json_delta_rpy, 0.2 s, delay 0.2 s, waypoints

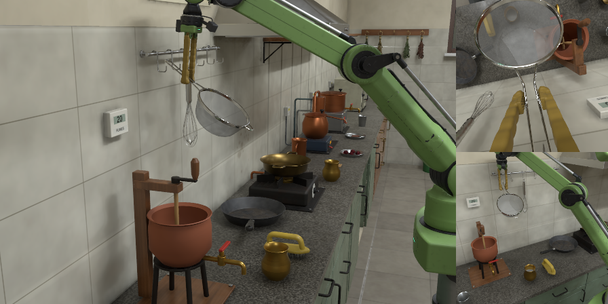R 853 347 647, 10 0 -99, 0 100 0, 23. Camera 206 1754 787, 34 -91 -24, -94 -34 0

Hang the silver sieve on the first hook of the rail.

{"arm": {"position": {"x": 7.4, "y": 1.5, "z": -7.4}, "rotation": {"roll": 0.0, "pitch": -3.5, "yaw": 0.0}, "grip": 0.00}}
